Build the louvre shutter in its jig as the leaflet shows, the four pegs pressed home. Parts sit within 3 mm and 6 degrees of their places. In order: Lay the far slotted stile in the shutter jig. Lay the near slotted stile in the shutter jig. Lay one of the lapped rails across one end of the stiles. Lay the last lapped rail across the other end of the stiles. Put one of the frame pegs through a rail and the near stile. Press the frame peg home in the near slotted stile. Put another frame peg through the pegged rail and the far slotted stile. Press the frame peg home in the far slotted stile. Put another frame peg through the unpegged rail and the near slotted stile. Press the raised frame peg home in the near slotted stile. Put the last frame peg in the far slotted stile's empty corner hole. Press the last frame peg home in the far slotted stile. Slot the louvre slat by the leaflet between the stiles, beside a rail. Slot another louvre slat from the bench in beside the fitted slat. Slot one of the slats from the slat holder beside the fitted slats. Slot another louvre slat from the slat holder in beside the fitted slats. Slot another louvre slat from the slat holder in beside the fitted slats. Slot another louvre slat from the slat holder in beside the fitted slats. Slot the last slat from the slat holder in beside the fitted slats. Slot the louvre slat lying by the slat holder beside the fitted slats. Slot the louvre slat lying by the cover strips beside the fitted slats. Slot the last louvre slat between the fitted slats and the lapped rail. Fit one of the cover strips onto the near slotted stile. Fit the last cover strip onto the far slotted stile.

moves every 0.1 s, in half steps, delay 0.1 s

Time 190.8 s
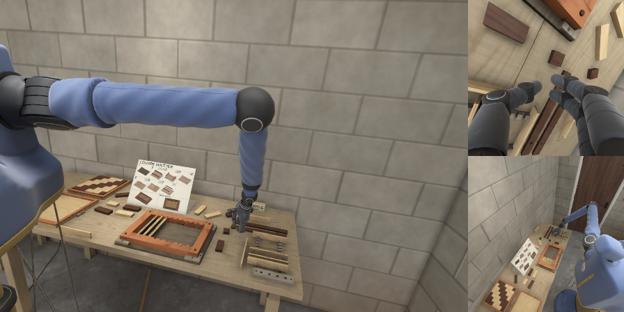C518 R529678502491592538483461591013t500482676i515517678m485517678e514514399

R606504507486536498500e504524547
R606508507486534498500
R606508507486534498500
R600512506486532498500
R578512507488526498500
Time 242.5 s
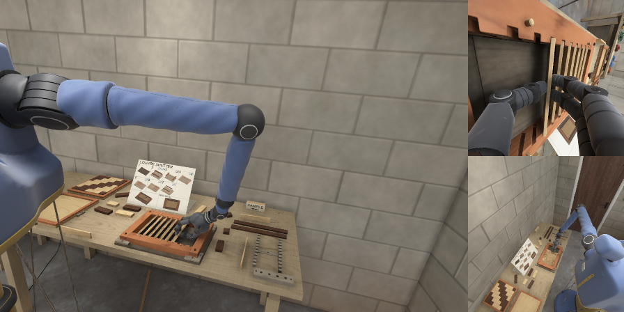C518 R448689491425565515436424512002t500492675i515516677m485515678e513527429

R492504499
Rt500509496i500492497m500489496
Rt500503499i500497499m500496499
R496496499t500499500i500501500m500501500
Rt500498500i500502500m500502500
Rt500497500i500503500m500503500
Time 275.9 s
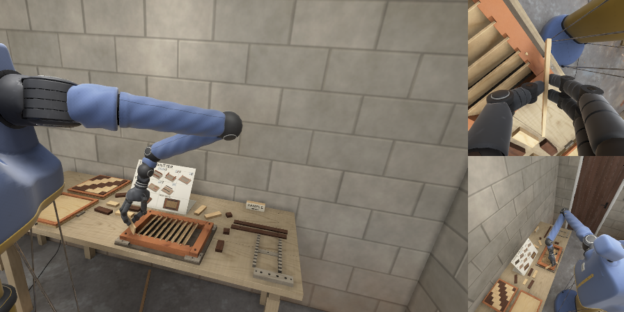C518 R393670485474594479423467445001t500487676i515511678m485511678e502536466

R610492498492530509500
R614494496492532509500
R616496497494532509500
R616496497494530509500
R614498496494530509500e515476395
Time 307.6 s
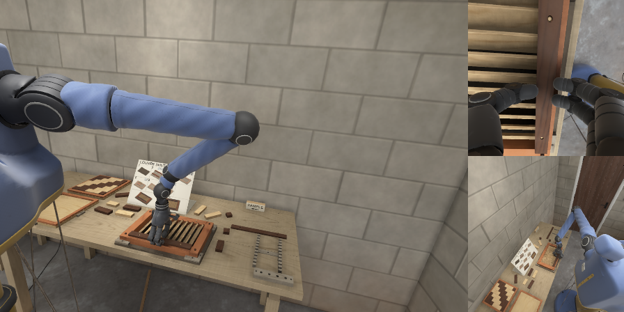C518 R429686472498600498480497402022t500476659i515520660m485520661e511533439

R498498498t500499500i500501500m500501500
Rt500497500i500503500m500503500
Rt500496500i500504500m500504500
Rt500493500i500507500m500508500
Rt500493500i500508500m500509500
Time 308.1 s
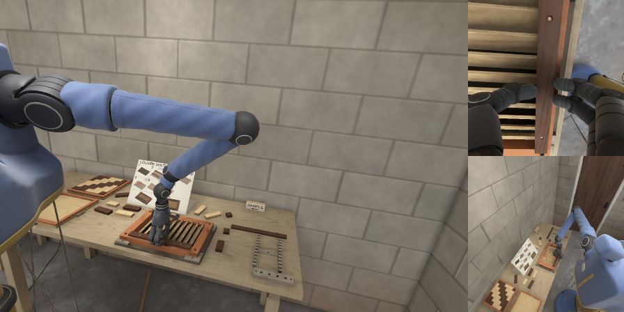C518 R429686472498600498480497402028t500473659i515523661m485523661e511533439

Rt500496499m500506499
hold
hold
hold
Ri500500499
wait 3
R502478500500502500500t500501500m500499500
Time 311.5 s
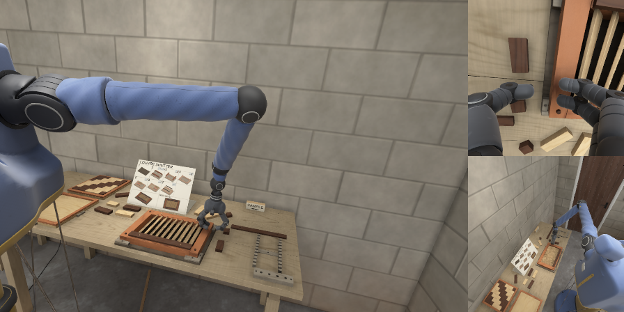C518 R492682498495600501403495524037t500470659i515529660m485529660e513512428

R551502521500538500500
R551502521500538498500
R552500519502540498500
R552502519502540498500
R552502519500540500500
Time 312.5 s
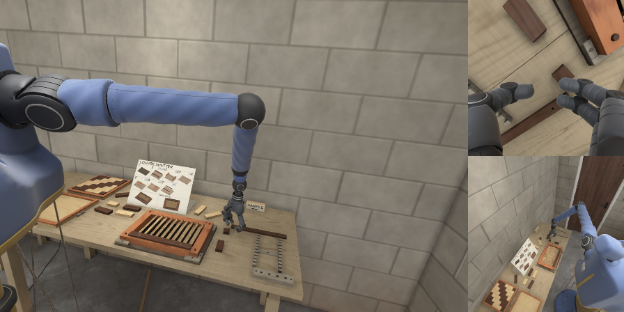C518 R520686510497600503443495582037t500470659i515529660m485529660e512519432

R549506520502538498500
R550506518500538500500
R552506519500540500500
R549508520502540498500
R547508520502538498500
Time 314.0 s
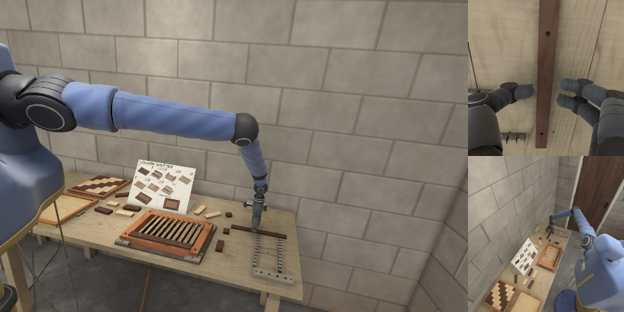C518 R550693522501600506519494598037t500470659i515529660m485529660e510535441

hold
hold
R496500497
R496504497
R496508497
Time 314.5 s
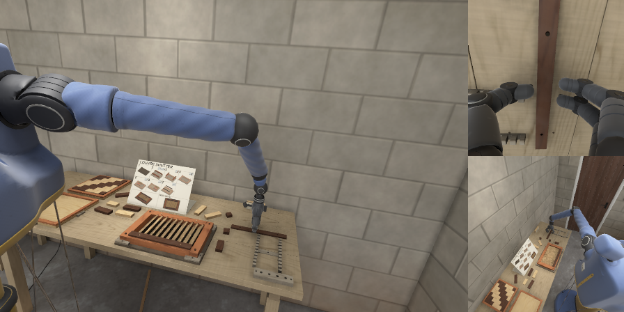C518 R550694523500600506519494598037t500470659i515529660m485529660e510535441

R499508496
R499508496
R498508498
R496508497
R496508497
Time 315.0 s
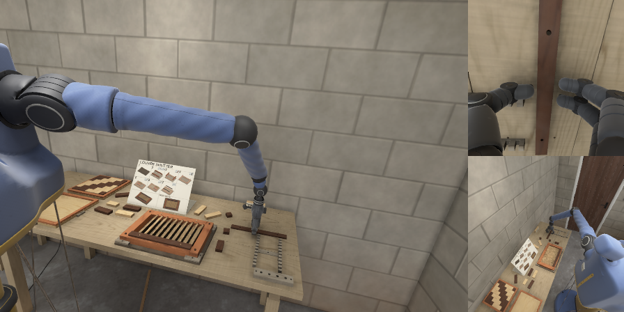C518 R550697522500600505519495598037t500470659i515529660m485529660e510537442

R496508497
R496508497
R496508497
R498506498
R498506498
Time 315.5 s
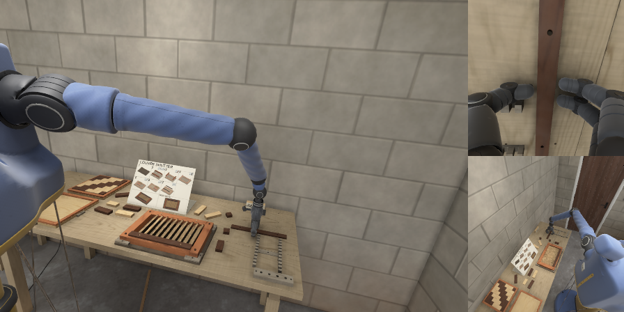C518 R550700522500600505519495598037t500470658i515529660m485529660e509540443

R498496498
hold
hold
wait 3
Rt500504501i500496500m500495500
Rt500505500i500495500
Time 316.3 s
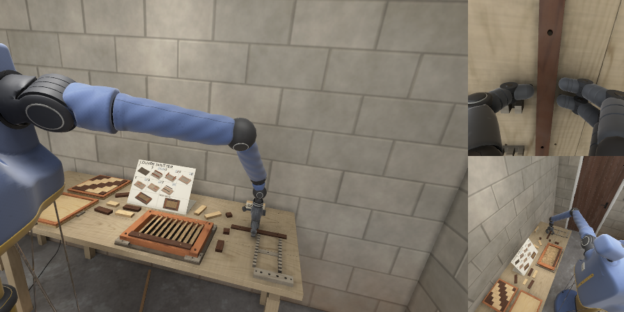C518 R550700522500600505519495598037t500470658i515529660m485529660e509540443

Ri500495500m500494500
Rt500503500i500495500m500494500
Rt500502500i500495500m500499500
Rt500497500i500495500
R498498498t500502498i500497498m500496498
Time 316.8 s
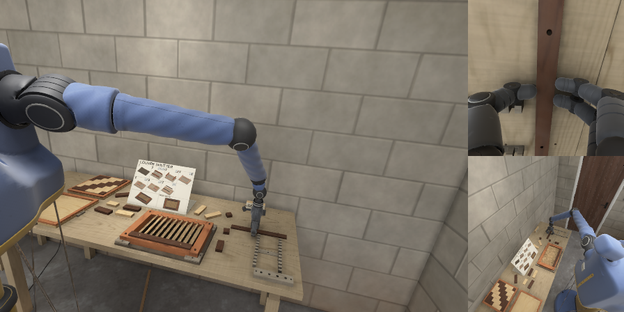C518 R550700522500600505519495598027t500474659i515522661m485523661e509539443

R498500498t500509495i500493496m500490495
Rt500517492i500488494m500485493
Rt500517492i500487494
R498498498t500518492i500486494m500485494
R498500498t500518491
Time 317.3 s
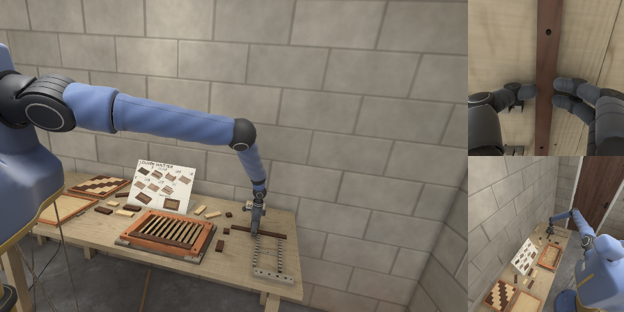C518 R550700522500600505519495598023t500475658i515520659m485521659e509540443

hold
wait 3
R498486498
R498474498
R496456497
R486440498500500502500
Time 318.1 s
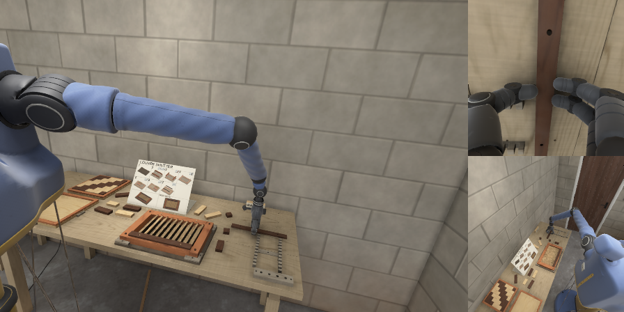C518 R550696522501600506519494598022t500476659i515521660m485520660e510536442

R458430495
R424434494
R404446494
R395460495
R391472494
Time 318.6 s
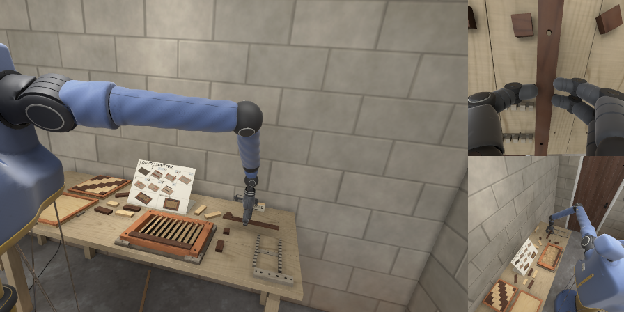C518 R531681521500600506519494598022t500476659i515520660m485520660e512522435

R390476494
R390480492
R390482492
R388486494
R386488493500502500500
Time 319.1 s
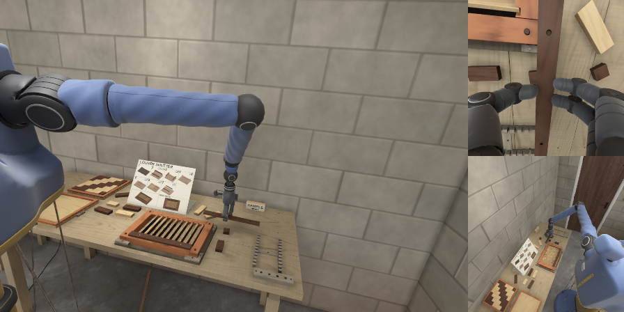C518 R502677520500600506519494598022t500476659i515520660m485520660e512518433

R386490493
R388492494
R390494494
R390496492
R386500491
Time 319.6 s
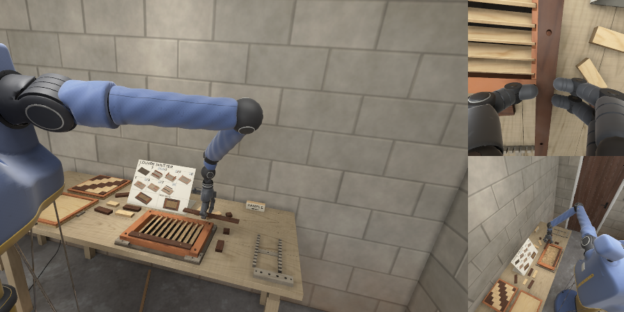C518 R472676519501600506520494598022t500476659i515520660m485520660e512524436

R388502494
R388504494
R388506492
R390514492
R394520493e480562547
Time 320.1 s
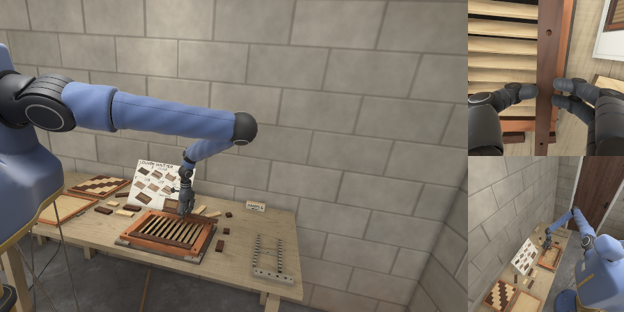C518 R443678517500600506520494598022t500476659i515520660m485520660e509538445

R414522494
R442520497
R468514495
hold
hold
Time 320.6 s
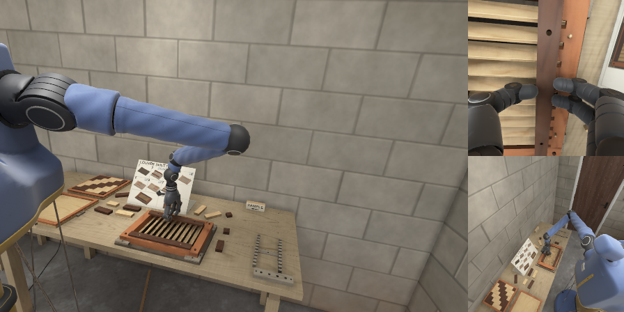C518 R430683517500600505520495598022t500476659i515520660m485520660e505547452

hold
Rt500518489m500485492
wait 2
R500498510498500500500
R502498523496500499500
R503498531494500497500
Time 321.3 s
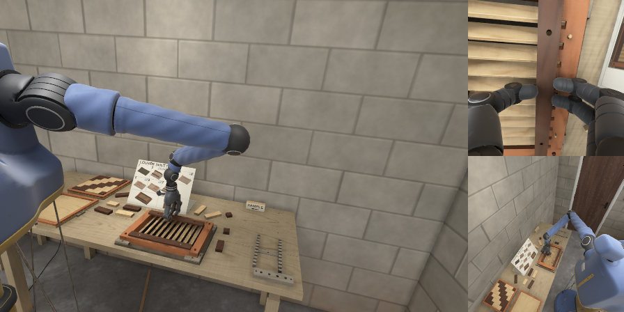C518 R430683518500600504520496598022t500476659i515520660m485520660e505549454

R503498531
R502500525496500497500
R503500519
R498500510
hold
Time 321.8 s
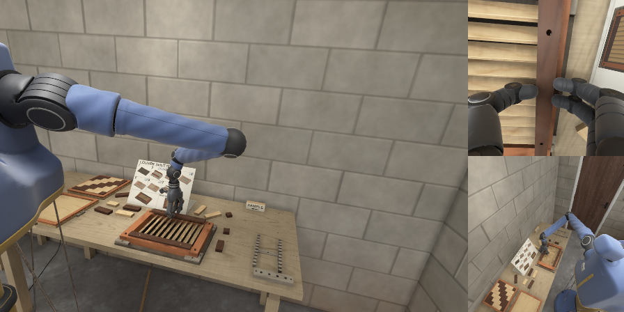C518 R431684525502600501520499598022t500476659i515520660m485520660e502553458

R498496498
hold
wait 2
R498500498
R498502498
R498506498
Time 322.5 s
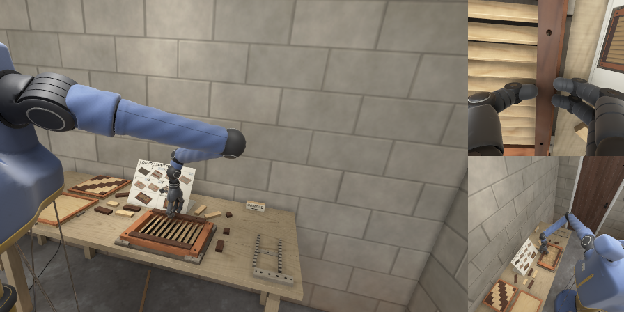C518 R431684525502600501520499598022t500476659i515520660m485520660e502553458

R498506498
R498506498
R498506498
R498506498
R498504498
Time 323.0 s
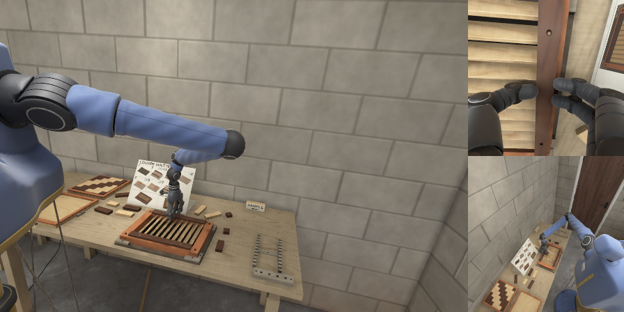C518 R431687525502600501520499598022t500476659i515520660m485520660e502554458

R498502498
R498496498
hold
hold
Ri500487495
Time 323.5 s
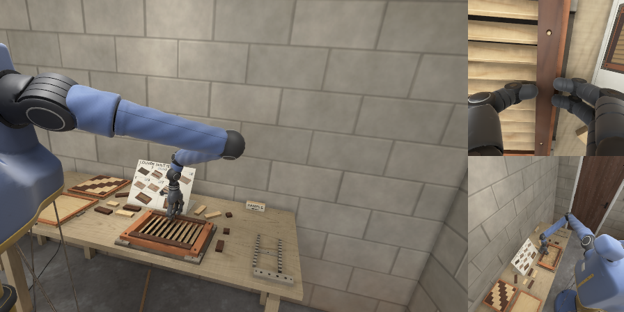C518 R431687525502600501520499598022t500476659i515520660m485520660e502554458

hold
hold
Rt500511494i500492497m500490496
Rt500502499i500498499m500498499
Rt500499500i500501500m500501500
Rt500497500i500503500m500503500
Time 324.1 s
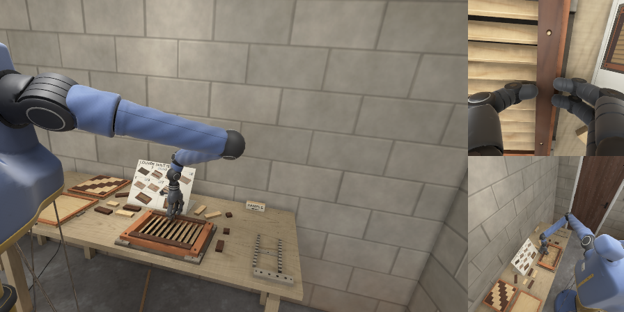C518 R431687525502600501520498598022t500476659i515520660m485520661e502554458

Rt500496500i500504500m500505500
Rt500494500i500507500m500507500
Rt500494500i500508500m500508500
hold
Rt500498500
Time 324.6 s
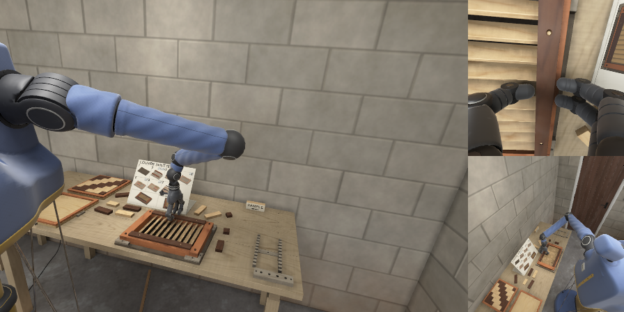C518 R431687525502600501520499598037t500469659i515528660m485528661e502554458

hold
hold
Rm500500499
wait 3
R500476498t500495502i500506503m500507504
R505452495t500492509i500515516m500515516
R523436485500500502500t500483517i500519517m500519517
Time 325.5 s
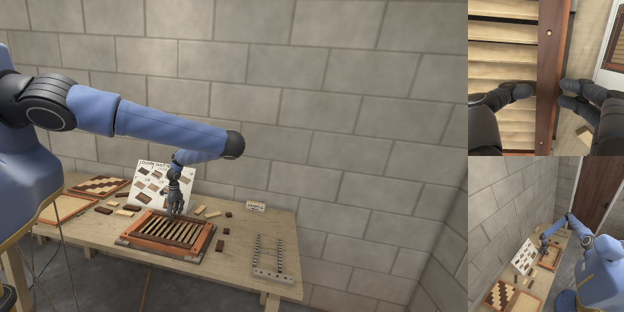C518 R432684525502600501520498598046t500465660i515533662m485534662e503552457

R539432474498500502500
R556430465
R565432462498500502500
R572438457
R576444456t500498499
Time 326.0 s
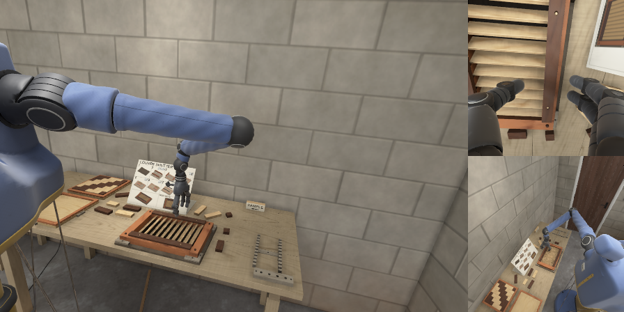C518 R445667518501600500520499598079t500450677i515551678m485551678e510532443

R576450454t500498500
R581456452
R583464451
R585468451500502502500
R585474451e500428439
